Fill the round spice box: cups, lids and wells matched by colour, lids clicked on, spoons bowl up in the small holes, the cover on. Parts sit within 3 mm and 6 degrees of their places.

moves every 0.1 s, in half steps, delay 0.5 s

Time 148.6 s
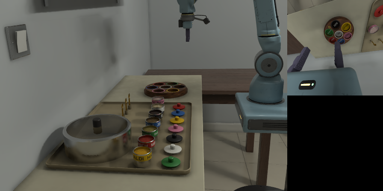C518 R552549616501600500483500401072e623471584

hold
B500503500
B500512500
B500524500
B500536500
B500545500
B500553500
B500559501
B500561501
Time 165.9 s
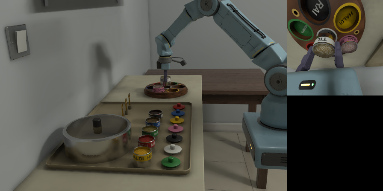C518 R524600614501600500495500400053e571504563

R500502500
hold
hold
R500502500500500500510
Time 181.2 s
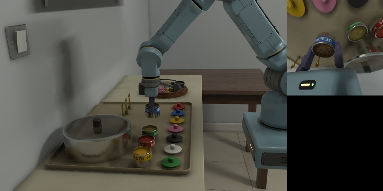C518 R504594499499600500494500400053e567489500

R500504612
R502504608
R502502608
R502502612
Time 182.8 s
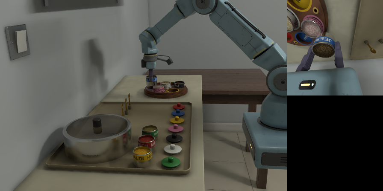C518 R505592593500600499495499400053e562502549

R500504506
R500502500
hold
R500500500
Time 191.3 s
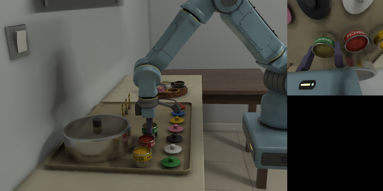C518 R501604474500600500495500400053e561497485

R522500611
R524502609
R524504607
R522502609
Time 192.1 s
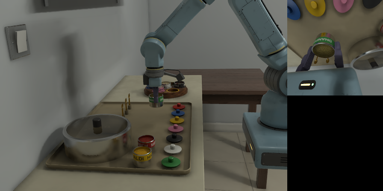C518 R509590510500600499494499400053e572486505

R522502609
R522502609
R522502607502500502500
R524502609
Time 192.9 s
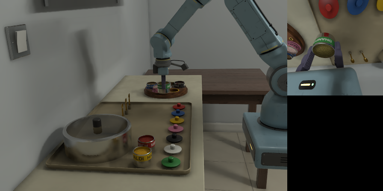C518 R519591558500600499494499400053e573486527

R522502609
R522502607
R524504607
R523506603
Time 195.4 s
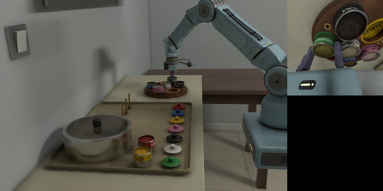C518 R534605629500600500495500400053e571510570

hold
hold
hold
R500494498
R500482496
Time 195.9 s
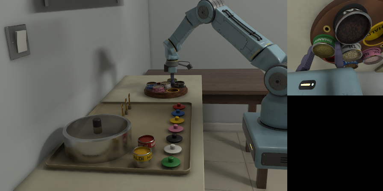C518 R534607629500600500495500400053e571511570

R497462490
R497442480
R491444455
R484472419
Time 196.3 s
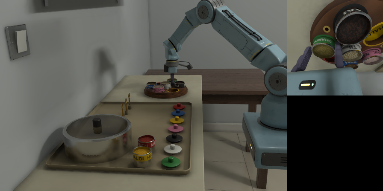C518 R534607629500600500495500400063e571511570

R479498395
R476504389
R478502389
R476502387
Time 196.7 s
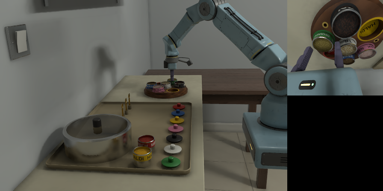C518 R533600626500600500494500400063e572507567

R476504389
R478504389
R478504389
R478502389
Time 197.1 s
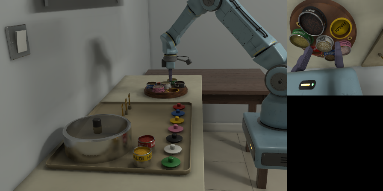C518 R529596606500600500494500400063e572498554

R476502389
R478504389
R476504387
R478504389498498498500e492496438
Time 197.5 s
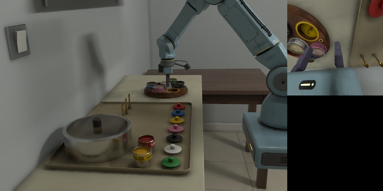C518 R524597582500600500494500400063e571492541

R476502389
R478502389
R478502389
R478504389
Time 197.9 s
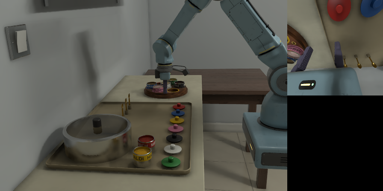C518 R519598558499600501494501400063e570489528

R476504391
R476504389
R478502387
R478502389
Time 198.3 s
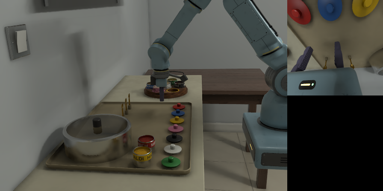C518 R514598534500600500495500400063e569488515

R478502391
R476504391
R476504389
R478504387
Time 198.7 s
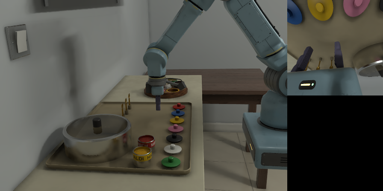C518 R509599510500600500495500400063e567489503

R478502393
R481502401
R484502421
R488502443
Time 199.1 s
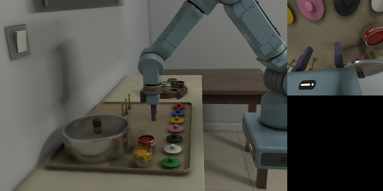C518 R505600486500600500495500400063e565493491

R491500465
R497500484
R500500494
hold
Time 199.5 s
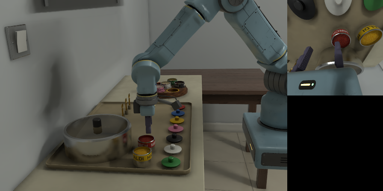C518 R500600462500600500495500400063e563498479

hold
hold
R498510500
R498518500
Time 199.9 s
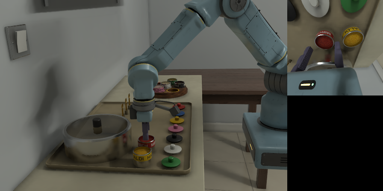C518 R498600454500600500495500400063e562501474

R498526502e491512489
R500528502
R500526502
R500520502
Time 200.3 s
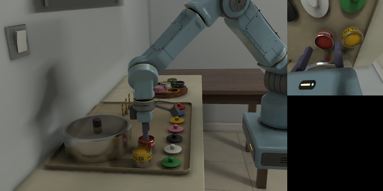C518 R498601453499600500495500400063e562501474

R500510502
hold
hold
hold
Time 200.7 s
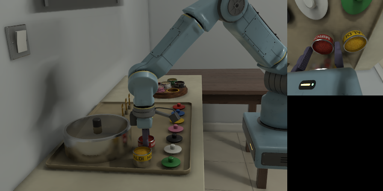C518 R498606453500600500495500400063e560503472

R500500500500502500460
R498500500500502500460
R500500500500500500460
R500500500500500500460
R500500500500500500490
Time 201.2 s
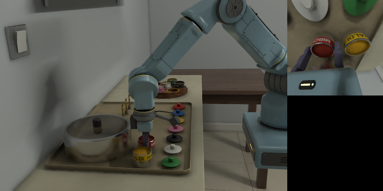C518 R498608454500600500495500400063e559505472

R500500500500500500490
R500492500500500500490
R500480500
R500456506
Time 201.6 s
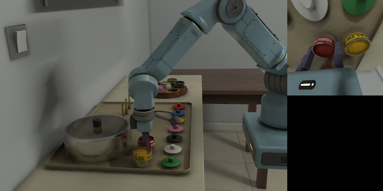C518 R498608454500600500495500400053e559505472

R501430518
R505422544
R509434574
R511458597
R510480608
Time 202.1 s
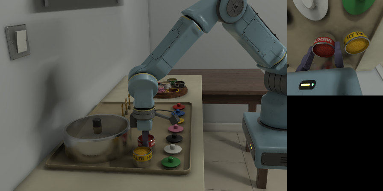C518 R498606454500600500495500400053e560504472

R510496614
R512502615
R512502613
R512502611
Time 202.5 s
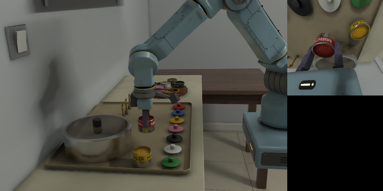C518 R499592463499600500494500400053e566495480

R512502611
R512502611
R512502613
R510502616
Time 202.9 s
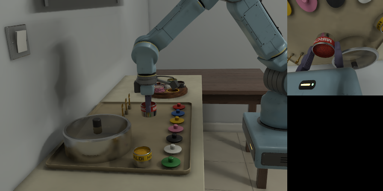C518 R501589487500600500495500400053e568490492

R510502614
R510504614
R512502611
R512502613
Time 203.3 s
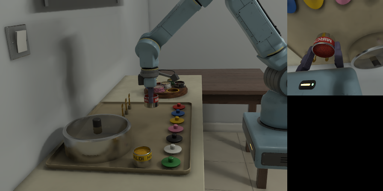C518 R504590512500600500494500400053e568488504

R512502615
R510502614e492516551
R512502613
R512502611
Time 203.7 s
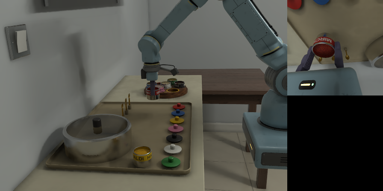C518 R506591536500600500495500400053e567489516

R512502613
R510502614502500502500
R510502612
R512500613
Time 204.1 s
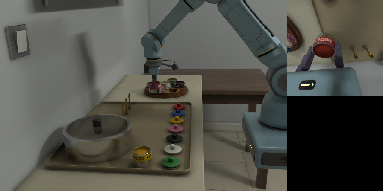C518 R509591562500600500495500400053e566491528

R512502613
R512502613
R509504606
R511506597
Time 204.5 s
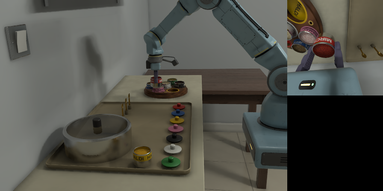C518 R511592586500600500495500400053e564497541

R508508578
R506510556
R502510532
R501506514
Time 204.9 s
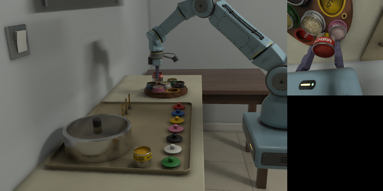C518 R514592611500600500495500400053e564505556

R500504504
hold
hold
hold
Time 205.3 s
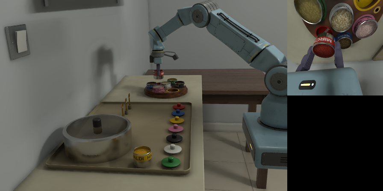C518 R515594628500600500495500400053e563515567

R500514500
R500528500
R500536498
R502534498
R502532500
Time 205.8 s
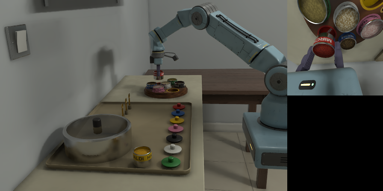C518 R515595630500600500495500400053e563517569

R500526502
R498520500
R498516500
R500510500
